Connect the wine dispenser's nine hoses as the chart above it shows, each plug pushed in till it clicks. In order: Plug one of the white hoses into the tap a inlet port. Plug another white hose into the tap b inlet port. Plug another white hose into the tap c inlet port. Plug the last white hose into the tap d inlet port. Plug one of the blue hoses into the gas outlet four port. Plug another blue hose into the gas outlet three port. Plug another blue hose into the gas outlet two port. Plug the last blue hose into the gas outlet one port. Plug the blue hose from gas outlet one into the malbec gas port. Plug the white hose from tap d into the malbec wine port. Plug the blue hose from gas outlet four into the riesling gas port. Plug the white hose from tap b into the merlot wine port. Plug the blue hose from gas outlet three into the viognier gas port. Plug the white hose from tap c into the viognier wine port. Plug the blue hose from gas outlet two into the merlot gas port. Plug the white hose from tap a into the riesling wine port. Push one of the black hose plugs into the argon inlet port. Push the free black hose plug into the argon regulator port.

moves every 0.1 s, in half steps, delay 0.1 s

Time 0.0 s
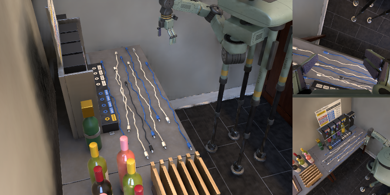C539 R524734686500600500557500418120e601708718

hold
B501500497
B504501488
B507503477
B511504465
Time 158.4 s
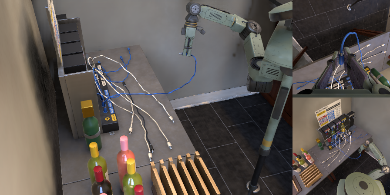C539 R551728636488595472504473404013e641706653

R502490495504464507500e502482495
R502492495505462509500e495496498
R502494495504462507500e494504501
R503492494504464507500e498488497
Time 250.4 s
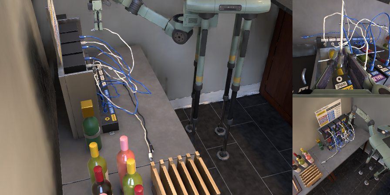C539 R420700663504594465526465410014e472697727

R446504482503502501500
R471500489
R490498494
hold
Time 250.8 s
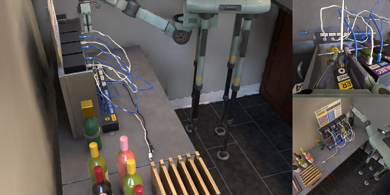C539 R410701660506594466524466409014e471695719

hold
hold
hold
hold
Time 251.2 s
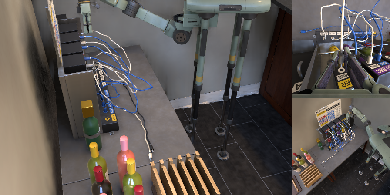C539 R410701660505594466525466409014e471695719

hold
hold
R492500498499500503500
R483500494498500505500
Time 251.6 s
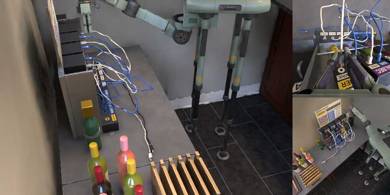C539 R410701660505594466525466409014e471695718

R477500492
R475500493
R475500493
R473500492499500503500
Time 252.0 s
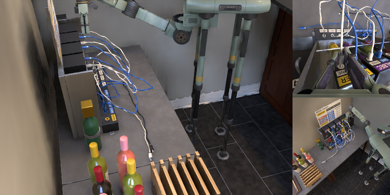C539 R405701659503594465526466410014e470694712

R468500493498502508500
R466500492497504511500
R466502492495506512500
R474502494
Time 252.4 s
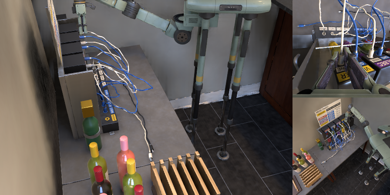C539 R403701658502594466526466410014e470693708

R490502499498502504500
R504500502499500498500e503496517
R506500503501500497500e504496511
R506500503
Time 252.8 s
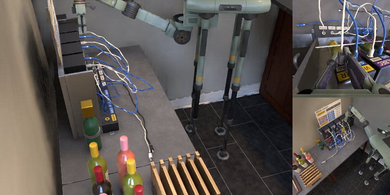C539 R403701658502594465526466410014e470693711

hold
hold
R501498502500500500500
hold
hold
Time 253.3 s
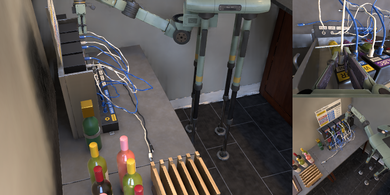C539 R403701658502594465526466410014e471693711

hold
R500500500
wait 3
R501500502500500500513
hold
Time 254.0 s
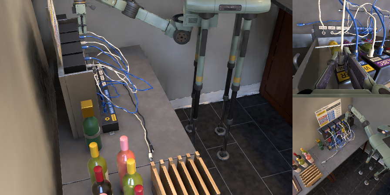C539 R403701658502594465526466410015e471693711

hold
hold
R501494502
R509476511501500497500
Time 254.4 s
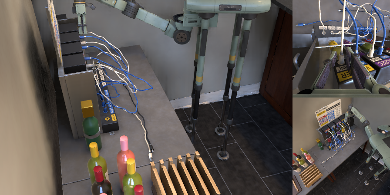C539 R403700658502594465526466410027e471693711

R523456519501502497500
R547450522503508501500
R568456523503516505500e522488591
R577470523500526509500e529496617
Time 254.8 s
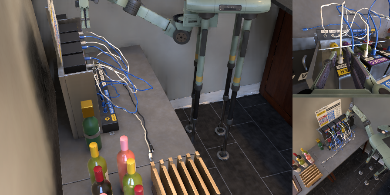C539 R410692662500594466523467408027e473690713

R574484525500532512500e536502615
R558496541497534515500e542508614
R534506559495534516500
R500516573495536512500
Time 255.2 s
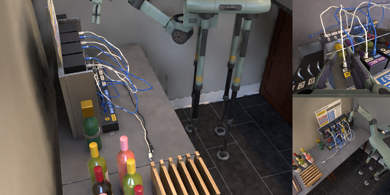C539 R423689669482593468504468405027e480689738

R476524576495536507500
R465536573497536499500
R464548566499538494500e518518536
R468562557501538493500e517518534
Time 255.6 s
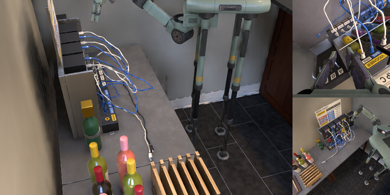C539 R418697687470591473476465409027e488695754

R477572548501538493500e513524532
R484580537500538488500e508526526
R489582529501536486500e504524519
R494580522503534485500
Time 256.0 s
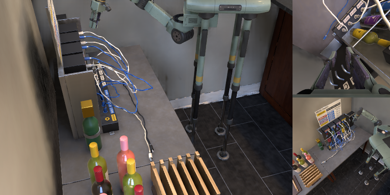C539 R414711694470593480453468418027e489699759

R495580516505534484500
R496576514505534481500
R500576512507532480500e488510491
R500578512509532479500e487510489
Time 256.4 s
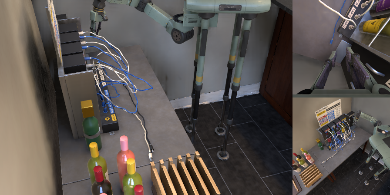C539 R413730698481598491428480434027e487704760

R499576510508532482500e484514488
R498576508508532482500e480518486
R499582507509532483500
R499584507508528486500
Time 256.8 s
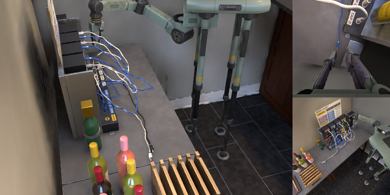C539 R413747700493600501412494453027e483708757

R500584504506522490500
R499570503e495526503
R501554502
R501526502
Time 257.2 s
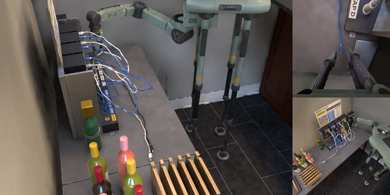C539 R413762701498600504408500462027e482714757

R500508500500500500500
hold
hold
R500512500500500500494
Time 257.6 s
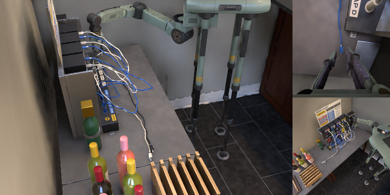C539 R413764701498600504408500462027e482714757

R500528500
R500544500
R502552499
R502556499
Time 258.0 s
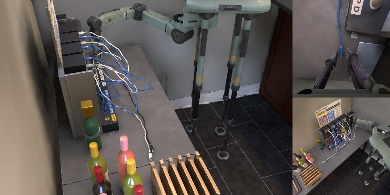C539 R413770701498600504408500462021e481717758

R500552500e500520504
R500540500
R498528501
hold
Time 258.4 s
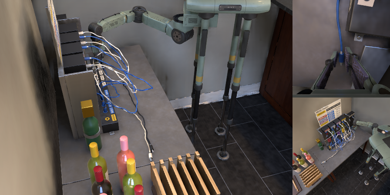C539 R413781701498600504408500462021e481723759

R500504500
hold
R500500500500500500479
hold
hold
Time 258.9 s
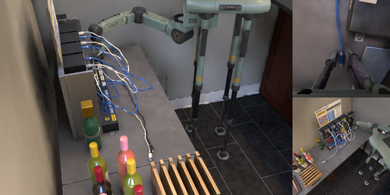C539 R413781701498600504408500462019e481723759

hold
hold
hold
hold
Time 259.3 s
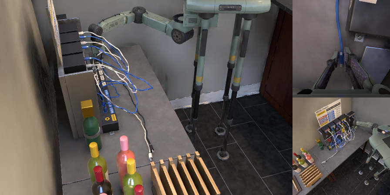C539 R413781701498600504408500462014e481723759

hold
hold
hold
R500478500
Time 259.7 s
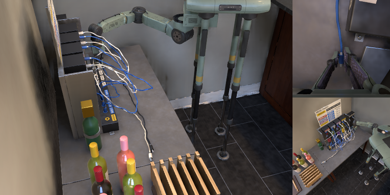C539 R413781701498600504408500462014e481723759

R500452500
R503424501
R505410502501496502500e507450496
R511400503501488502500e511448499
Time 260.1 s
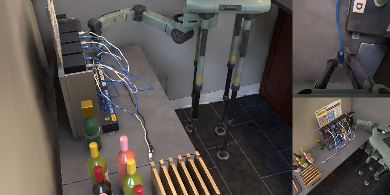C539 R413767701498600504408499461014e482716758

R521398504501480502500e515450503
R531400506501478502500e520454507
R542408509501478502500e528456514
R553414512500476500500e534460520
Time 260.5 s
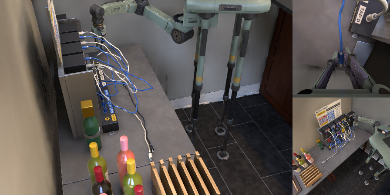C539 R418748702495600504414498449014e485709759

R562416513500476500500e539464524
R568420510501476502500e540468526
R571424508501476502500e539472524
R574426501500476500500e536472519
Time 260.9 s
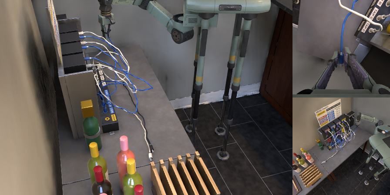C539 R432730704492600503425496434014e493701764

R576432492500476500500e532474512
R578436479501476502500e526474506
R579440469501478502500e519474501
R579448457500478500500e510474494
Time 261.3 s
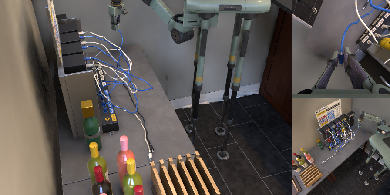C539 R450714700489599502439495421014e501693767

R577456449500476500500e505474488
R575462441498476501500
R569466440498478501500
R555476451500484500500
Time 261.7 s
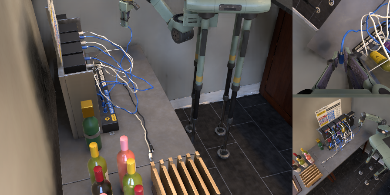C539 R466706689487599500453494412014e502688764

R538486465499488498500
R520494482499494498500
R506498494
hold
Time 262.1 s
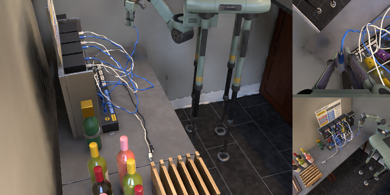C539 R471704684487599500458495410014e501685761

hold
B500502500
B499506500
B498513500
B497521500
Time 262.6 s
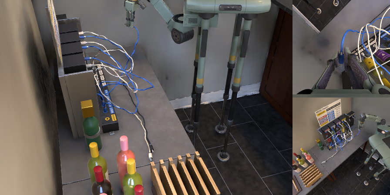C539 R471704683488599500458494410014e501686760

B497527500
B496532500
B496536500
B495539500
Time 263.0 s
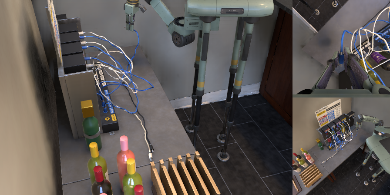C539 R471704669488599500458494410014e501686745

B495540500
B495541500
B495540500
B495536500
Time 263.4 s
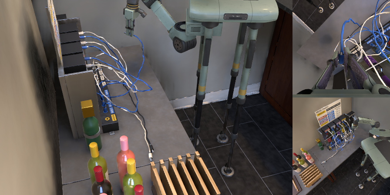C539 R472704653488599500458495410014e501686732

B496533500
B496529500
B497523500
B498516500
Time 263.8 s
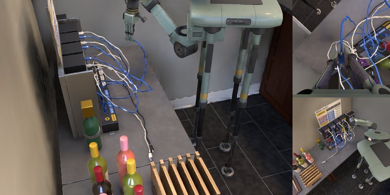C539 R472704638488599500458495410014e501685715

B499509500
R498500501
hold
hold
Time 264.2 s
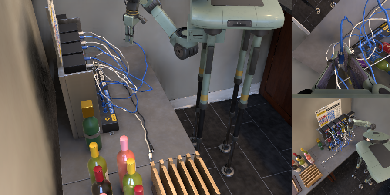C539 R472704636488599500458495410014e501685713

hold
hold
hold
hold
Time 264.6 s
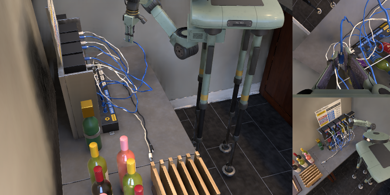C539 R472704636488599500458495410014e501685713

R506496478498494501500
R514490451495488503500
R521484424490482510500
R524482408488480516500
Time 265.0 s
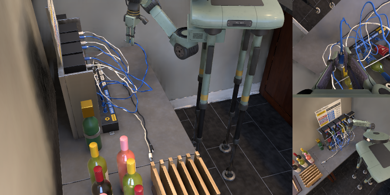C539 R474702629486599497463492407014e500684710

R525480398488476519500
R523480395488474519500
R518480393488474511500e452494428
R511480390491474505500e442502414
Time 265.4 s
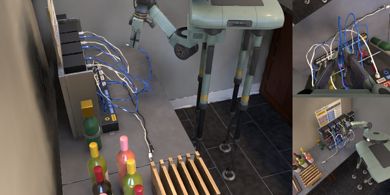C539 R479698605475595484484480403014e492679696

R497484389493474499500e434514400
R482486395494474501500e446514404
R462490400493474499500e462514416
R444496410495474498500
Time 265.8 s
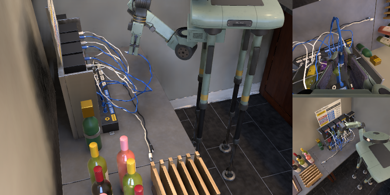C539 R477695585478595477501476403014e482681679

R428502421494476494500
R418510432495476487500
R409520448496476481500
R402528461496476481500
